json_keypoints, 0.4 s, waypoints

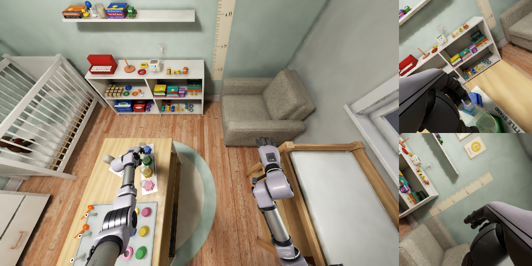R 409 -369 1163, 42 -38 -82, 89 2 45, 96, tips 15 -12 123, 26 105 124, 5 106 125, -16 106 122, -40 102 103. L 606 323 910, 2 -4 -100, -99 14 -2, 36, tips 15 -19 124, 23 -71 126, 5 -69 124, -12 -43 56, -28 -40 50. Base. Camera 225 -12 1799, 48 -9 -87, -19 -98 0
{"right": {"points": [358.0, -323.3, 1261.4, 356.9, -370.2, 1136.7, 460.4, -368.1, 1188.9], "thumb": [15.0, -12.1, 123.1], "index": [25.9, 105.4, 124.4], "middle": [5.0, 106.3, 125.3], "ring": [-16.1, 106.2, 121.7], "little": [-39.7, 102.0, 103.2]}, "left": {"points": [603.8, 327.4, 1030.2, 578.5, 327.2, 909.6, 633.5, 319.2, 910.9], "thumb": [14.7, -19.2, 124.2], "index": [22.6, -70.9, 125.6], "middle": [5.0, -68.8, 123.7], "ring": [-11.8, -43.2, 55.8], "little": [-27.8, -40.3, 50.5]}, "base": [0.0, 0.0, 0.000]}

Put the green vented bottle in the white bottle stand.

{"right": {"points": [357.3, -323.5, 1261.5, 356.2, -370.5, 1136.8, 459.8, -368.3, 1189.0]}, "left": {"points": [568.9, 350.0, 1062.8, 537.9, 346.1, 942.4, 603.1, 346.3, 943.3], "thumb": [14.6, -14.2, 124.2], "index": [23.4, -78.3, 125.6], "middle": [5.0, -76.5, 124.6], "ring": [-11.8, -42.3, 57.8], "little": [-27.7, -39.8, 52.5]}, "base": [-0.1, 0.0, 0.000]}
